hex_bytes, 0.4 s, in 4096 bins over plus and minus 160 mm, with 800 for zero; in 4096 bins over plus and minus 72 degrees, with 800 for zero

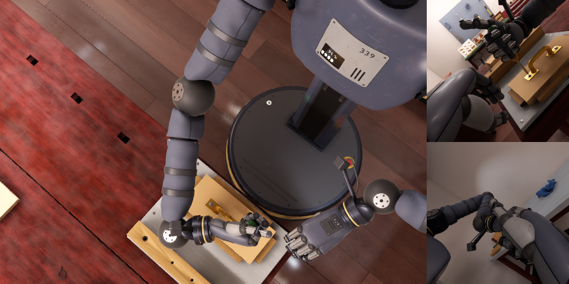R 128 1033 151, 73 -19 66, 65 -11 -75, 0, tips 68 94 79, 22 38 70, 6 32 58, -12 32 51, -27 33 49. L 199 1122 93, -32 93 -19, 81 37 46, 20, tips 15 -29 125, 21 -64 125, 4 -64 125, -12 -65 122, -28 -67 110. Base. Camera 1197, 1 96 27, 100 -1 0

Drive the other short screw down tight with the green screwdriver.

76683E7E47687F17E4FFF8008008007FE80480A7FF7FD80C80B80A8127F77FF814800800800800800800C9F800800800800800800800800800800800800800800800800800800
